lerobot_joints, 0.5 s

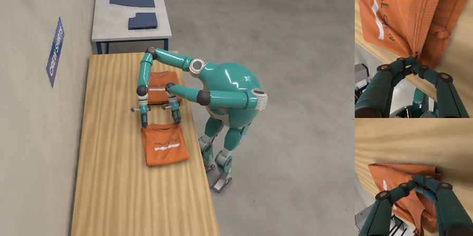R joints 87 93 -77 111 -76 39 -21, 529 -270 863, 34 44 -83, -50 -67 -55, 0, tips 0 -4 142, 12 8 145, -12 8 144. L joints 133 -7 -96 69 -77 97 -16, 357 -150 865, 22 46 -86, -36 -78 -51, 0, tips 0 5 141, 12 -5 144, -12 -6 145. Torso joints 412. Base. Camera 1420 797 2375, -52 -46 -72, -68 73 3
{"right_j1.pos": 87.0, "right_j2.pos": 92.6, "right_j3.pos": -77.1, "right_j4.pos": 110.9, "right_j5.pos": -76.1, "right_j6.pos": 38.8, "right_j7.pos": -20.6, "right_grip.pos": 0, "right_thumb_x.pos": 0.0, "right_thumb_y.pos": -4.5, "right_thumb_z.pos": 141.6, "right_index_x.pos": 11.5, "right_index_y.pos": 8.2, "right_index_z.pos": 145.0, "right_middle_x.pos": -11.5, "right_middle_y.pos": 7.6, "right_middle_z.pos": 144.5, "left_j1.pos": 133.3, "left_j2.pos": -7.4, "left_j3.pos": -96.2, "left_j4.pos": 68.9, "left_j5.pos": -77.3, "left_j6.pos": 97.1, "left_j7.pos": -15.6, "left_grip.pos": 0, "left_thumb_x.pos": 0.0, "left_thumb_y.pos": 5.0, "left_thumb_z.pos": 141.3, "left_index_x.pos": 11.5, "left_index_y.pos": -5.0, "left_index_z.pos": 144.2, "left_middle_x.pos": -11.5, "left_middle_y.pos": -6.2, "left_middle_z.pos": 144.8, "t1.pos": 412.3, "forward.pos": 0.0, "left.pos": 0.0, "turn_left.pos": 0.0}

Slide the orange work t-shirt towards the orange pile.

{"right_j1.pos": 85.0, "right_j2.pos": 94.0, "right_j3.pos": -80.8, "right_j4.pos": 111.2, "right_j5.pos": -74.6, "right_j6.pos": 32.7, "right_j7.pos": -25.3, "right_grip.pos": 0, "right_thumb_x.pos": 0.0, "right_thumb_y.pos": 14.2, "right_thumb_z.pos": 130.4, "right_index_x.pos": 11.5, "right_index_y.pos": -9.8, "right_index_z.pos": 136.0, "right_middle_x.pos": -11.5, "right_middle_y.pos": -9.2, "right_middle_z.pos": 135.8, "left_j1.pos": 131.7, "left_j2.pos": -12.7, "left_j3.pos": -97.9, "left_j4.pos": 63.8, "left_j5.pos": -78.1, "left_j6.pos": 96.9, "left_j7.pos": -15.6, "left_grip.pos": 0, "left_thumb_x.pos": 0.0, "left_thumb_y.pos": -13.5, "left_thumb_z.pos": 130.3, "left_index_x.pos": 11.5, "left_index_y.pos": 11.3, "left_index_z.pos": 135.3, "left_middle_x.pos": -11.5, "left_middle_y.pos": 10.6, "left_middle_z.pos": 136.4, "t1.pos": 413.0, "forward.pos": 0.0, "left.pos": -0.1, "turn_left.pos": 0.0}
